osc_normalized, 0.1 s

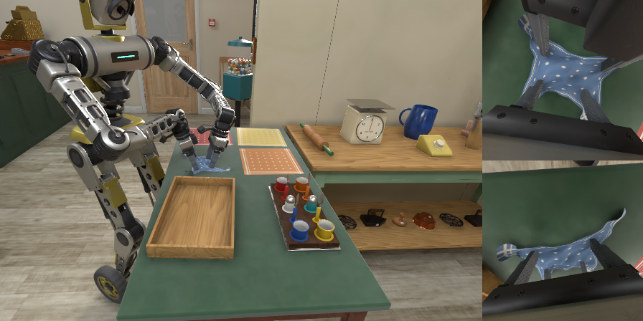R 308 104 15, 24 21 -95, -66 76 0, 101. L 363 140 15, -22 -21 -95, -68 73 0, 73. Base. Camera 909 -700 543, -38 80 -46, 89 45 4

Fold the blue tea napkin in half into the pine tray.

[0.005, -0.003, -0.013, 0.000, 0.000, 0.000, -0.84, 0.000, 0.000, -0.013, 0.000, 0.000, 0.000, -0.34, 0.000, 0.000, 0.000]
